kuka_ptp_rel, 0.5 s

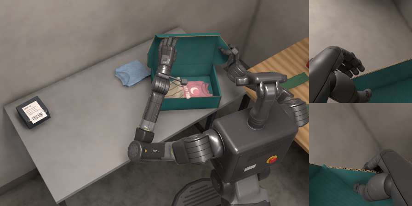R joints 44 30 -43 126 -18 -99 135, 546 -187 255, 91 27 -31, 28 -96 0, 0, tips 14 40 124, 19 52 125, 4 53 125, -13 52 121, -27 53 109. L joints 39 30 -24 117 28 -22 31, 548 77 355, 70 -65 -28, -33 5 -94, 38, tips 15 -20 124, 21 -73 126, 4 -73 125, -12 -74 122, -27 -77 109. Torso joints 286. Base. Camera -538 682 1560, 54 -26 -80, -39 -92 3

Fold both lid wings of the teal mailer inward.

L: PTP_REL {A1 -3.63, A2 -1.78, A3 5.32, A4 2.14, A5 -0.16, A6 -4.62, A7 4.17}
L: GRIP(36.9)
L: SET_thumb({thumb_x -0.8, thumb_y 0.4, thumb_z 0.0})
